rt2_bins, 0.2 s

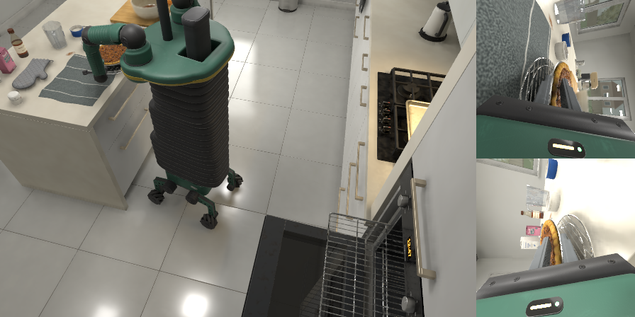R 607 -259 974, 88 39 -26, -7 -43 -90, 22. L 641 -32 974, 73 -63 -27, -6 -45 89, 21. Base. Camera -958 1212 2273, 28 -57 -77, -89 -45 1

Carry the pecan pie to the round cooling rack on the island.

0 128 127 126 128 128 128 213 129 128 127 128 128 128 216 128 128 128
